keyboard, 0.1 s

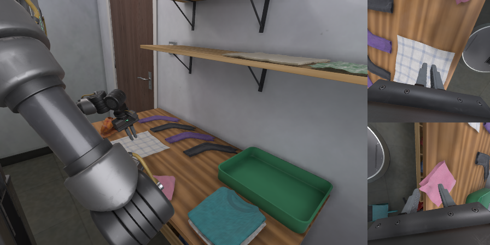R -136 530 575, 31 84 45, 45 -55 71, 47. L -225 469 839, 27 95 16, -71 31 -63, 10. Base. Camera 585, 2 41 91, 100 -5 0

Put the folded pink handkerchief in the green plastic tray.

R> a2 f2 s4 i2 e2 l1 x4
